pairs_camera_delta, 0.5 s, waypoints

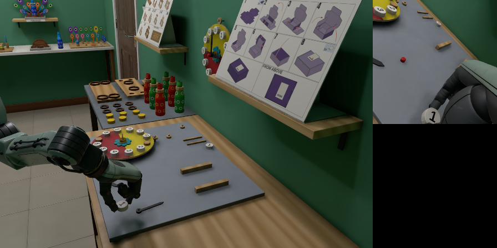R -179 218 823, -2 91 41, 74 -26 62, 13, tips 20 33 149, 20 78 150, 8 52 79, -14 50 70. Base. Camera 610, 2 -91 -42

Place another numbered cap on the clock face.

position x=+7 y=-64 z=+98 rotation rx=+0.1 ry=+5.9 rz=+2.5 grip=-13 thumb thumb_x=+1 thumb_y=+13 thumb_z=-3 index index_x=+2 index_y=-12 index_z=-3 middle middle_x=+0 middle_y=+1 middle_z=-2 ring ring_x=+0 ring_y=+1 ring_z=-3
